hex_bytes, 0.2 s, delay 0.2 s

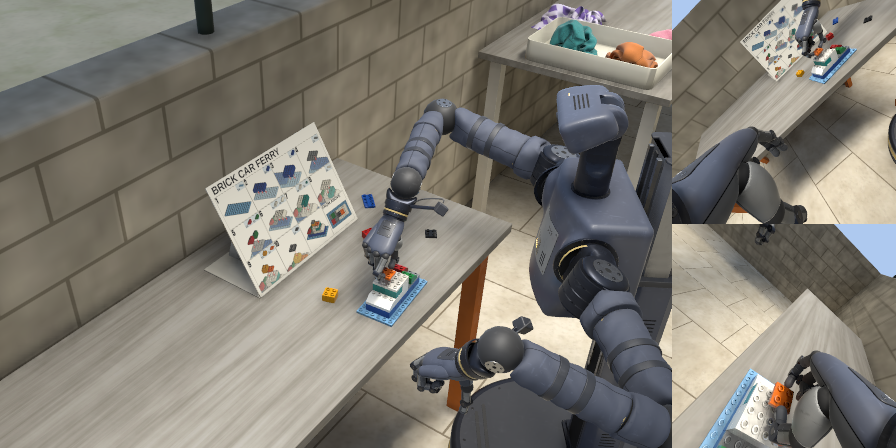R 118 1083 1343, -1 100 -1, -53 -1 -85, 16, tips 17 25 107, 17 67 108, 6 45 63, -10 43 56, -22 42 51. L 196 1016 915, 0 100 0, 71 0 -71, 77, tips 15 -1 124, 24 -93 125, 6 -92 125, -10 -41 66, -21 -40 60. Base. Camera 1177, 0 57 82, 100 0 0

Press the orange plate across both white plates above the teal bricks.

800800800800800800FEC800800800800800800800800800800800800800800800800800800800800800344800800800800800800800800800800800800800800800800800800
